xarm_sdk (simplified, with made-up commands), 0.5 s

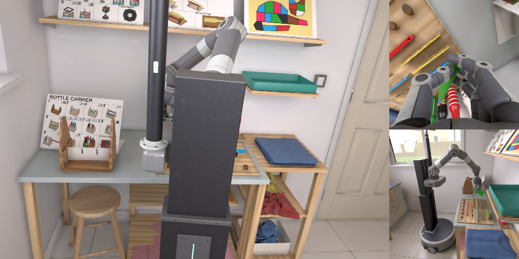R 613 175 202, 11 12 -99, 51 85 16, 0, tips 0 -9 174, 30 -7 171, 0 14 179, -30 5 176. Base. Camera -971 51 814, 92 -2 -38, 1 -100 9
arm.set_servo_cartesian([613.2, 175.2, 202.1, 170.6, 1.9, 148.7])
arm.set_gripper_position(2)
arm.move_thumb(0.0, -9.4, 173.6)
arm.move_index(30.3, -7.0, 171.1)
arm.move_middle(0.0, 14.2, 178.7)
arm.move_ring(-30.3, 4.6, 175.9)
base.move(0.0, 0.0, 0.0)

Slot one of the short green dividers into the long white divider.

arm.set_servo_cartesian([581.0, 292.7, 225.6, 170.5, 0.9, 161.4])
arm.set_gripper_position(0)
arm.move_thumb(0.0, 12.7, 161.6)
arm.move_index(30.3, -6.8, 171.0)
arm.move_middle(0.0, -9.7, 167.8)
arm.move_ring(-30.3, -6.3, 171.1)
